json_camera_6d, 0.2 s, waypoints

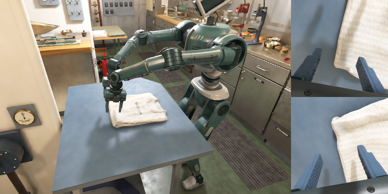R -223 -8 1135, -18 87 47, 94 2 34, 62. L -181 73 1002, -19 86 47, 94 2 34, 62. Base. Camera 1490, 0 -85 -52
{"right": {"position": [-0.223, -0.008, 1.135], "rotation": [-0.284, -0.501, 0.818, 0.941, 0.018, 0.337], "gripper": 0.062}, "left": {"position": [-0.181, 0.073, 1.002], "rotation": [-0.284, -0.510, 0.812, 0.940, 0.021, 0.342], "gripper": 0.062}, "base": [0.000, 0.000, 0.000]}

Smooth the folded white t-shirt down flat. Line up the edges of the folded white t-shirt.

{"right": {"position": [-0.224, -0.007, 1.134], "rotation": [-0.281, -0.499, 0.820, 0.942, 0.018, 0.334], "gripper": 0.062}, "left": {"position": [-0.180, 0.073, 1.001], "rotation": [-0.284, -0.510, 0.812, 0.940, 0.018, 0.341], "gripper": 0.062}, "base": [0.000, 0.000, 0.000]}
